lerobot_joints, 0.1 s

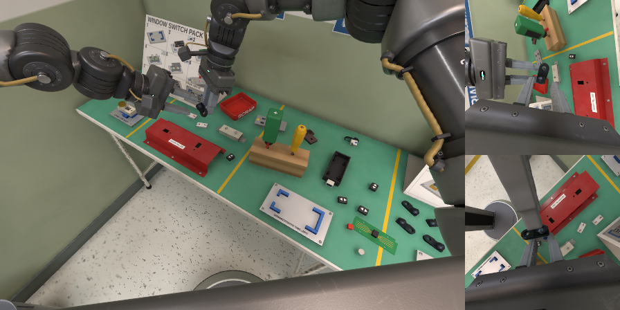R joints 111 2 -115 71 -56 39 -123, 586 11 228, -10 31 -94, 94 35 1, 21. L joints 108 37 -112 111 -24 4 8, 567 60 256, 27 -73 -63, -21 60 -77, 33. Torso joints 720. Base. Head -6 53. Camera 124 -8 607, 60 -7 -80, -11 -99 0
{"right_j1.pos": 111.3, "right_j2.pos": 2.5, "right_j3.pos": -114.9, "right_j4.pos": 70.6, "right_j5.pos": -55.8, "right_j6.pos": 39.3, "right_j7.pos": -122.6, "right_grip.pos": 19, "left_j1.pos": 107.7, "left_j2.pos": 37.2, "left_j3.pos": -111.7, "left_j4.pos": 110.6, "left_j5.pos": -24.1, "left_j6.pos": 4.0, "left_j7.pos": 8.2, "left_grip.pos": 30, "t1.pos": 719.7, "forward.pos": 0.0, "left.pos": 0.0, "turn_left.pos": 0.0, "pan.pos": -6.4, "tilt.pos": 53.0}

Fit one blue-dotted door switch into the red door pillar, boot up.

{"right_j1.pos": 111.3, "right_j2.pos": 2.5, "right_j3.pos": -114.9, "right_j4.pos": 70.6, "right_j5.pos": -55.8, "right_j6.pos": 39.3, "right_j7.pos": -122.6, "right_grip.pos": 11, "left_j1.pos": 106.1, "left_j2.pos": 35.0, "left_j3.pos": -111.6, "left_j4.pos": 108.7, "left_j5.pos": -23.7, "left_j6.pos": 3.6, "left_j7.pos": 8.2, "left_grip.pos": 30, "t1.pos": 719.7, "forward.pos": 0.0, "left.pos": 0.0, "turn_left.pos": 0.0, "pan.pos": -6.4, "tilt.pos": 53.0}
